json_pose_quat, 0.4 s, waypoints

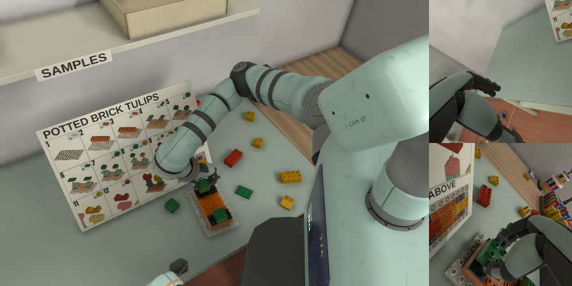R 311 -291 823, 1 0 -100, -81 -58 -1, 26, tips 13 20 104, 19 58 105, 6 58 105. L 386 123 986, 0 0 -100, -100 0 0, 81, tips 13 10 103, 18 -89 104, 3 -90 105. Base. Camera 226 253 1630, 7 -66 -75, -99 -16 4
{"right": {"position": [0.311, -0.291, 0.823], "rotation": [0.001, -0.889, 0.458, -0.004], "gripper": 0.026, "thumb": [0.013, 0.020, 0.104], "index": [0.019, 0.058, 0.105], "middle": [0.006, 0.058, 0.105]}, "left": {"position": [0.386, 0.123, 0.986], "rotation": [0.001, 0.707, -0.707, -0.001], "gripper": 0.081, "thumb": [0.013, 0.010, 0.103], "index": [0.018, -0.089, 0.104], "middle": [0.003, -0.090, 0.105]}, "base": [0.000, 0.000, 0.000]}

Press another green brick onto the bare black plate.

{"right": {"position": [0.302, -0.293, 0.813], "rotation": [0.003, -0.883, 0.469, -0.005], "gripper": 0.011, "thumb": [0.016, 0.046, 0.095], "index": [0.018, 0.045, 0.101], "middle": [0.005, 0.045, 0.100]}}
